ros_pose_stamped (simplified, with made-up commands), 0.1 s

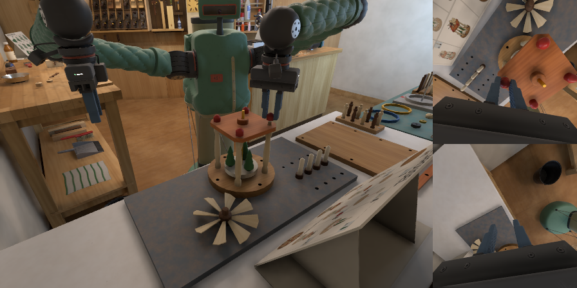R 816 -489 1070, 0 0 -100, -99 -10 0, 35. L 848 -53 1034, 0 0 -100, -63 -78 0, 20. Camera 1395 -320 1287, -85 18 -50, 22 98 -2
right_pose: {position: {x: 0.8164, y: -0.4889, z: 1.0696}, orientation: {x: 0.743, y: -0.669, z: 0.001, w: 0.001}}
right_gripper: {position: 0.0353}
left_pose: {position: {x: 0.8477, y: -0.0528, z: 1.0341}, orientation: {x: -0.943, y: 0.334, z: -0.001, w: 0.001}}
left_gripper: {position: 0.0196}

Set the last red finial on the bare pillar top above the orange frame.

right_pose: {position: {x: 0.8167, y: -0.4887, z: 1.0695}, orientation: {x: 0.743, y: -0.669, z: 0.002, w: 0.001}}
left_pose: {position: {x: 0.8474, y: -0.0524, z: 1.0263}, orientation: {x: -0.943, y: 0.334, z: 0.000, w: 0.001}}
left_gripper: {position: 0.0000}
